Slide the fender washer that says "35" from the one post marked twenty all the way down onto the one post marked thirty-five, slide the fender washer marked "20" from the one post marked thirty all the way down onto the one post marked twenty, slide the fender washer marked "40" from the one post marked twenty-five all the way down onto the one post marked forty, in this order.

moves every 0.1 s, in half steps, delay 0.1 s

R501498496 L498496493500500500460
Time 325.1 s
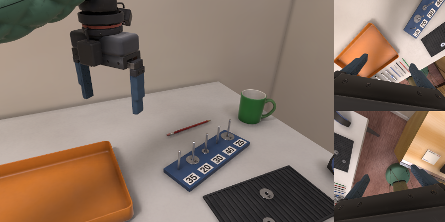C530 R620540284500600500587500451110e715504203 L469557353500600500587500451110e391531258

L501498496500496500460
L509500499498488499460
L519502505496478499460e522390504
L532506512494468500466
L546510520492464499500
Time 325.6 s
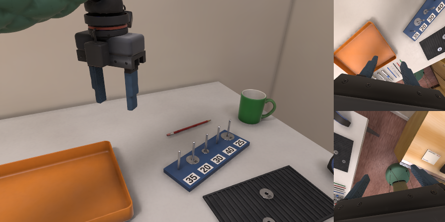C530 R620540284500600500587500451110e715504203 L473558355500600497593499464045e394514258

R501496498 L555514525492464499500
L557516530493462497500
L561518531493462497500
L562518530493462497500
L564518528493462497500
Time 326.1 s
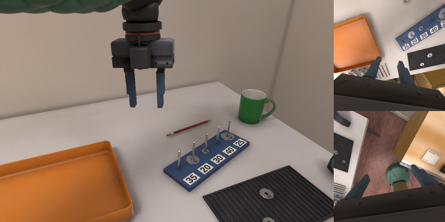C530 R620540284500600500587500451110e715504203 L488563363503599489600497497045e410494268

L560518527493462497500
L558520528494462498500
L556524527494460498500
L554526527493462497500
L550530525492462499500
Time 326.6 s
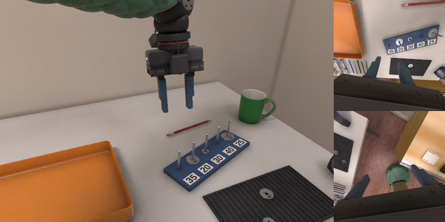C530 R620540284500600500587500451110e715504203 L504570371509598484595496532045e425486279

L547534522492462499500
L540538517493462497500
L530538511494462498500
L517534506494466498500
L508522501496474499500
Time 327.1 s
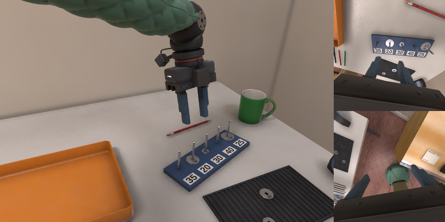C530 R620540284500600500587500451110e715504203 L513581376516597481579499562045e435486287

L501512496496484499500
L501502496498492499500
hold
hold
hold
hold
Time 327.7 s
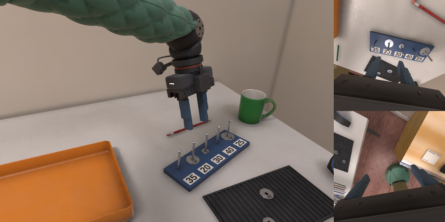C530 R620540284500600500587500451110e715504203 L514583376518597481574500568045e435487287

hold
L500492494
L498492493
hold
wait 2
L503508493
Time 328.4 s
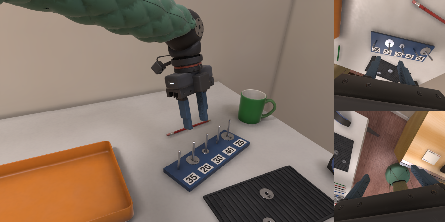C530 R620540284500600500587500451110e715504203 L513582376518597481574500568045e434487287

L503522486
L502542484
L501554485
L502566490
L502568494
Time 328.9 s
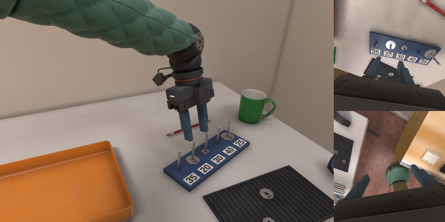C530 R620540284500600500587500451110e715504203 L514593373518597481574500568045e434491289

L501566498
L499558497
L500542496
L500520496
L501506498
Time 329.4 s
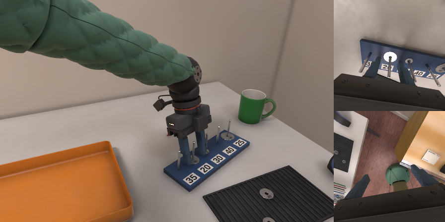C530 R620540284500600500587500451110e715504203 L514608373518597481574500568045e436496292

L501500498
hold
hold
L501498498500500500479
hold
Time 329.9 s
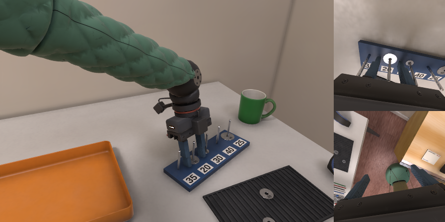C530 R620540284500600500587500451110e715504203 L514609373518597481574500568045e437496293

hold
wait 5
L500494496
L498488495
L500480496
L501474496e516492508
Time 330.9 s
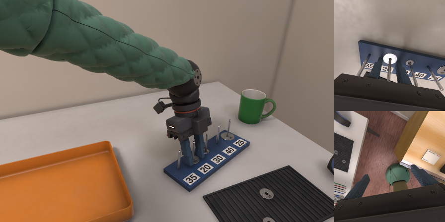C530 R620540284500600500587500451110e715504203 L514608373518597481574500568034e436496292

L501468496
R501498496 L501464498
L499462497
L499458497
L499458497
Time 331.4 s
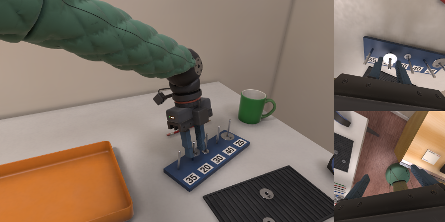C530 R620540284500600500587500451110e715504203 L514601373518597481574500568034e436493291

L500458496
L501458496
L500460496
L495460492
L485464484
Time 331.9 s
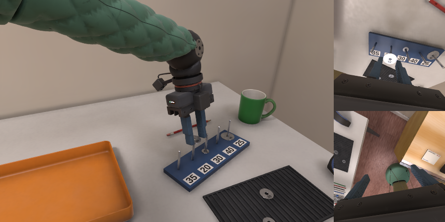C530 R620540284500600500587500451110e715504203 L513590373518597481574500568034e433489287

L471474470
L460486459
L464502461
L471516470
L486520482
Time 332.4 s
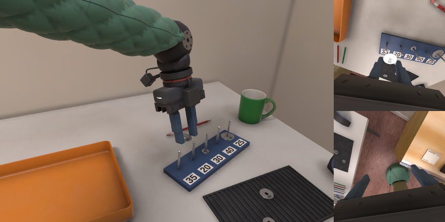C530 R619540284500600500587500451110e715504203 L506588365518597481574500567034e423491280

L495520492
L500514496
L500510496
L500504496
hold
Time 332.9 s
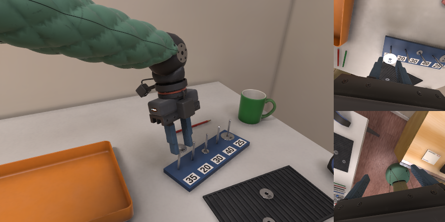C530 R620540284500600500587500451110e715504203 L504593364518597481574500568034e422493280

hold
L501494498
hold
hold
hold
L501496496
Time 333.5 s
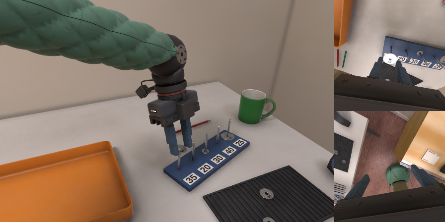C530 R620540284500600500587500451110e715504203 L504593364518597481574500568034e422492280

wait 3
L501496498
L501498498
L501500498
L501504498
L499508497
L500514496
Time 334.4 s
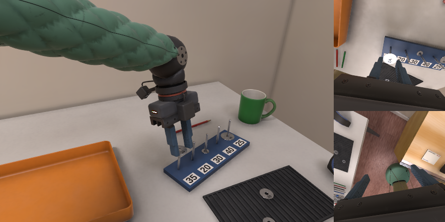C530 R620540284500600500587500451110e715504203 L504594365518597481574500568034e423493281

L500524496
L501532496
L499536497
L499536497
L499532497
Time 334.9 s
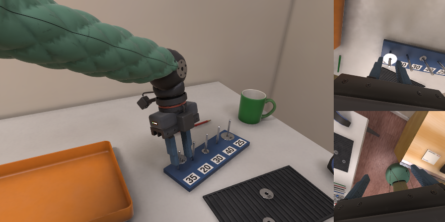C530 R620540284500600500587500451110e715504203 L504603364518596481574500568034e424496284

L501524496502500501500
L501516496
L501508496
hold
L499498497
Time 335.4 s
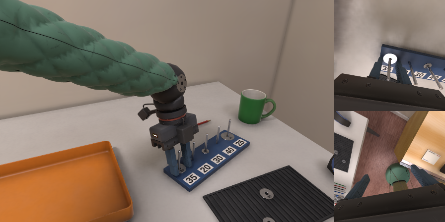C530 R620540284500600500587500451110e715504203 L505608364517597481574500568034e425497285

hold
hold
L499496497500500500511
hold
hold
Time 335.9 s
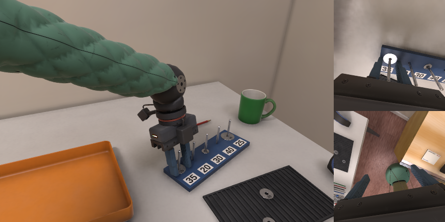C530 R620540284500600500587500451110e715504203 L504609364517597481574500568045e425497285

L501494496
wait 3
L499484497
L499468497500500500485e513490505
L500444496
L501426496
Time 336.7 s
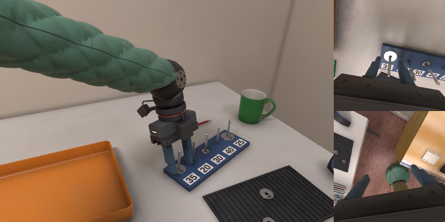C530 R619540284500600500587500451110e715504203 L504605364518597481574500568045e424496284

L503416499
L506420502
L520440516
L539458534
L556480551
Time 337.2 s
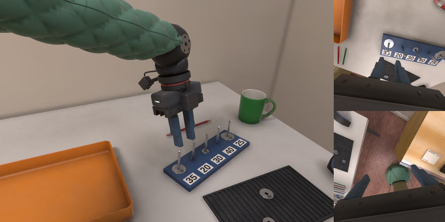C530 R620540284500600500587500451110e715504203 L508587368518597481574500568030e427489283

L565494559
L564506556
L556512549
L534518530
L513518511
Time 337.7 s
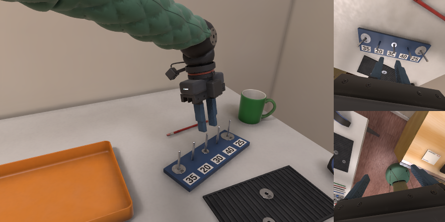C530 R620540284500600500587500451110e714504203 L523589382517597480574501568030e445489294

L503510499
hold
L501496498
R501498498
L501496498
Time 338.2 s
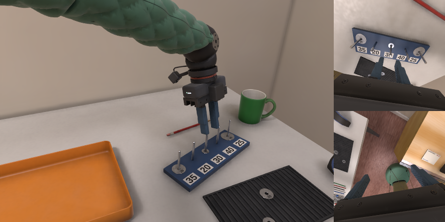C530 R620540284500600500587500451110e715504203 L523591382517597481574500567030e446489295

hold
hold
hold
hold
L499508497
L499522497
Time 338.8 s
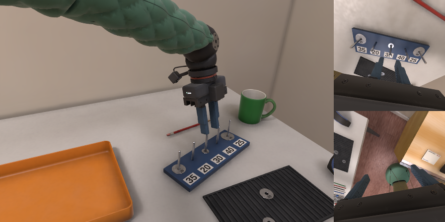C530 R620540284500600500587500451110e715504203 L523592382518597481574500568030e446490295

L499542497
L501554498
L499558497
L500552496e527526525
L500536496
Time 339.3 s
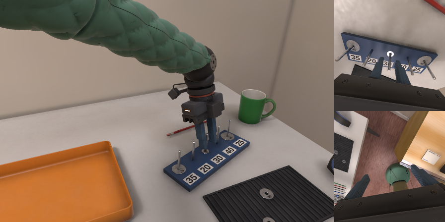C530 R620540284500600500587500451110e715504203 L523604382517597481574500568030e447494298

L501518496
L501504498
L501500498
L501498498500500500482
hold
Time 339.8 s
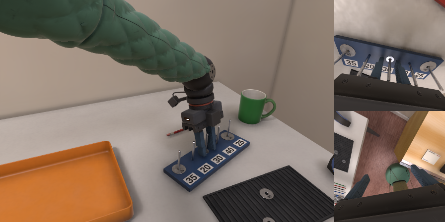C530 R620540284500600500587500451110e715504203 L523609382518597481574500568030e449496299

hold
hold
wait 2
L500494496502500501504
L498488495
L499480497500500500500
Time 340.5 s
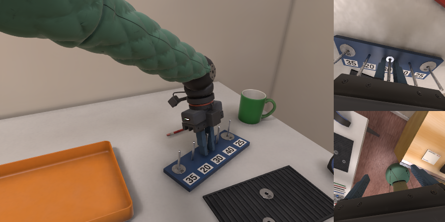C530 R620540284500600500587500451110e715504203 L523608382517597481574500567019e448495299

L501474498
L501468498
L500464496
L500460496
L501458498
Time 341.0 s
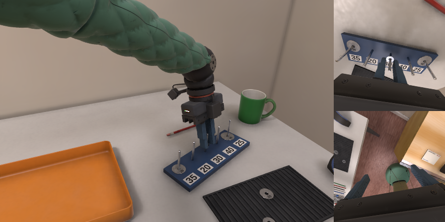C530 R620540284500600500587500451110e715504203 L523601382518597481574500567019e447493297

L501456498
L501458496
L501460496
L500460496
L493460491
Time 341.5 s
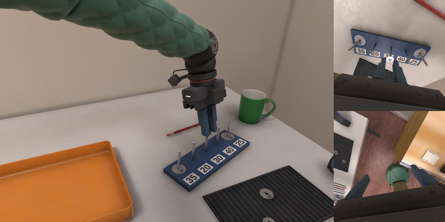C530 R620540284500600500587500451110e715504203 L523591382517597481574500567019e446489295

L485462484
L471474470
L460488459
L462504460
L473514470
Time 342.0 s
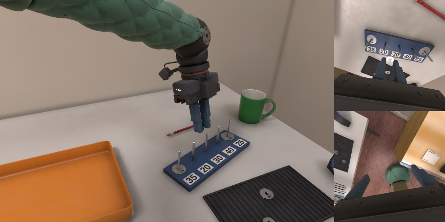C530 R619540284500600500587500451110e715504203 L516587376518597481574500567019e438488290

L486520482
L495520492
L500516496
L500510496
L500502496
